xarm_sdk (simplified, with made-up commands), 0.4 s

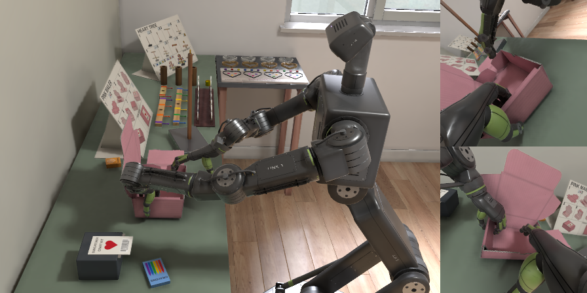R 474 14 889, 10 28 -96, 97 -26 2, 96, tips 15 -37 106, 21 130 107, 4 131 108, -12 131 105, -31 125 84. L 605 91 814, 6 -2 -100, 12 99 -1, 32, tips 15 -24 124, 21 -71 125, 4 -70 125, -12 -71 121, -27 -73 109. Base. Camera 263 1307 1755, 9 -87 -49, -99 -12 4
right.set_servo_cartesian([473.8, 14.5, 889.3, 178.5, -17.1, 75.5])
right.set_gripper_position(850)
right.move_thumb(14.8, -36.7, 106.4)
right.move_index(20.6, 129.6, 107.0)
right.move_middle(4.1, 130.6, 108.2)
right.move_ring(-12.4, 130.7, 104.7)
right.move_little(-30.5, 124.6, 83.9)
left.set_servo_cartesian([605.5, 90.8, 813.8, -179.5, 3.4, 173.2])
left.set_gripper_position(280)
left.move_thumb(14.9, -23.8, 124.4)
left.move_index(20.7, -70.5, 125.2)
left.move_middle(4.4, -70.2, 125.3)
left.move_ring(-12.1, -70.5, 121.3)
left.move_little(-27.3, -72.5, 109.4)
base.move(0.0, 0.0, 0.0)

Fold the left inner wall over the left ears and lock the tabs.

right.set_servo_cartesian([500.8, -18.8, 867.6, 178.5, -24.3, 69.0])
right.move_thumb(14.7, -36.8, 106.3)
right.move_index(19.8, 130.2, 106.3)
right.move_middle(4.7, 130.3, 108.5)
right.move_ring(-12.3, 129.9, 104.5)
right.move_little(-30.4, 124.6, 83.8)
left.set_servo_cartesian([593.3, 113.3, 811.5, -179.5, 3.4, 168.6])
left.set_gripper_position(147)
left.move_thumb(15.9, -26.8, 123.4)
left.move_index(20.5, -67.1, 124.4)
left.move_middle(4.4, -70.1, 125.3)
left.move_ring(-12.0, -70.0, 121.5)
left.move_little(-27.3, -72.7, 109.4)
base.move(0.0, -0.1, 0.0)
